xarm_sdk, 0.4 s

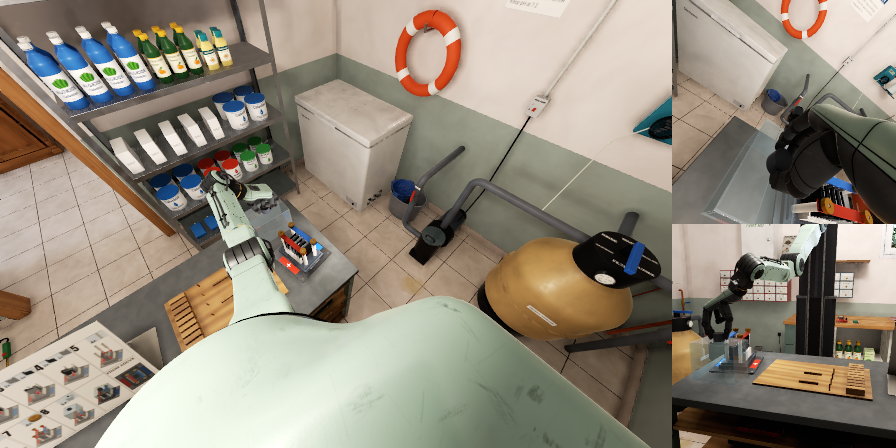R 751 -238 189, 0 0 -100, -8 -100 0, 32, tips 19 29 148, 31 80 150, 8 80 149, -14 50 68. Base. Camera 85 -49 940, 43 -39 -82, -67 -74 0
arm.set_servo_cartesian([751.2, -237.8, 188.8, 179.8, -0.3, -4.6])
arm.set_gripper_position(237)
arm.move_thumb(19.0, 28.5, 148.3)
arm.move_index(31.5, 79.6, 150.1)
arm.move_middle(7.6, 80.0, 149.1)
arm.move_ring(-13.5, 50.3, 68.3)
base.move(0.0, 0.0, 0.0)

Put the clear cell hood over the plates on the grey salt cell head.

arm.set_servo_cartesian([750.6, -237.7, 245.1, 179.8, -0.2, 11.4])
arm.set_gripper_position(127)
arm.move_thumb(21.0, 48.5, 144.3)
arm.move_index(29.5, 67.6, 147.1)
arm.move_middle(7.6, 72.0, 147.1)
arm.move_ring(-13.5, 52.3, 67.3)
base.move(-0.1, 0.0, 0.0)
